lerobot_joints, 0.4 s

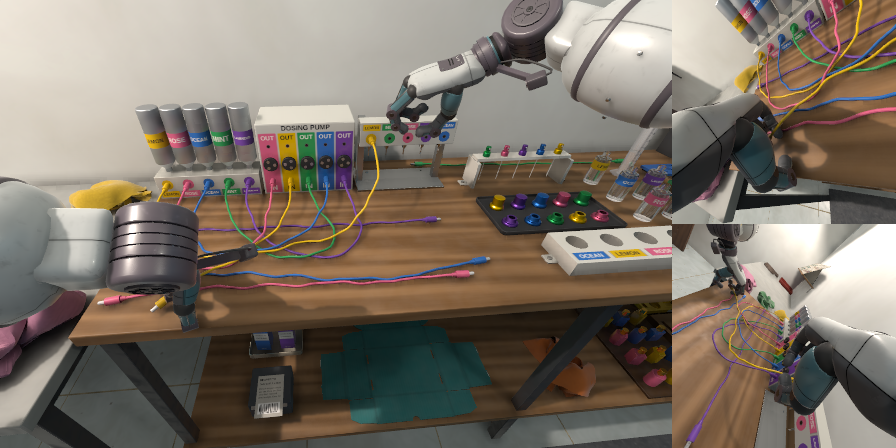R joints 130 51 -85 82 128 -61 -66, 862 -208 1002, 26 21 -94, 6 97 23, 5, tips 24 40 133, 27 76 135, 9 54 93. L joints 134 54 -110 134 52 -97 107, 614 230 802, -7 14 -99, -88 -47 0, 20, tips 24 -30 134, 25 -86 135, 8 -54 92. Torso joints 286. Base. Head -5 38. Camera 262 -7 1247, 78 -6 -62, -8 -100 0
{"right_j1.pos": 130.5, "right_j2.pos": 51.0, "right_j3.pos": -85.1, "right_j4.pos": 81.6, "right_j5.pos": 128.3, "right_j6.pos": -60.6, "right_j7.pos": -66.2, "right_grip.pos": 4, "right_thumb_x.pos": 24.1, "right_thumb_y.pos": 40.0, "right_thumb_z.pos": 133.3, "right_index_x.pos": 26.7, "right_index_y.pos": 76.4, "right_index_z.pos": 135.3, "right_middle_x.pos": 8.9, "right_middle_y.pos": 54.2, "right_middle_z.pos": 92.8, "left_j1.pos": 134.0, "left_j2.pos": 54.2, "left_j3.pos": -109.6, "left_j4.pos": 133.9, "left_j5.pos": 51.5, "left_j6.pos": -97.0, "left_j7.pos": 106.6, "left_grip.pos": 17, "left_thumb_x.pos": 24.3, "left_thumb_y.pos": -29.8, "left_thumb_z.pos": 133.7, "left_index_x.pos": 25.2, "left_index_y.pos": -86.3, "left_index_z.pos": 135.3, "left_middle_x.pos": 8.5, "left_middle_y.pos": -54.2, "left_middle_z.pos": 92.4, "t1.pos": 285.7, "forward.pos": 0.0, "left.pos": 0.0, "turn_left.pos": 0.0, "pan.pos": -4.6, "tilt.pos": 38.2}

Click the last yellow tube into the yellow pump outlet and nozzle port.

{"right_j1.pos": 130.5, "right_j2.pos": 51.0, "right_j3.pos": -85.1, "right_j4.pos": 81.6, "right_j5.pos": 128.3, "right_j6.pos": -60.6, "right_j7.pos": -66.2, "right_grip.pos": 4, "right_thumb_x.pos": 23.9, "right_thumb_y.pos": 40.8, "right_thumb_z.pos": 133.5, "right_index_x.pos": 26.7, "right_index_y.pos": 76.5, "right_index_z.pos": 135.2, "right_middle_x.pos": 8.9, "right_middle_y.pos": 54.3, "right_middle_z.pos": 92.8, "left_j1.pos": 134.3, "left_j2.pos": 54.3, "left_j3.pos": -109.2, "left_j4.pos": 134.0, "left_j5.pos": 52.1, "left_j6.pos": -97.3, "left_j7.pos": 106.3, "left_grip.pos": 17, "left_thumb_x.pos": 24.2, "left_thumb_y.pos": -29.4, "left_thumb_z.pos": 134.0, "left_index_x.pos": 25.2, "left_index_y.pos": -86.8, "left_index_z.pos": 135.4, "left_middle_x.pos": 8.2, "left_middle_y.pos": -54.3, "left_middle_z.pos": 92.0, "t1.pos": 285.7, "forward.pos": 0.2, "left.pos": 0.0, "turn_left.pos": 0.0, "pan.pos": -4.5, "tilt.pos": 38.2}
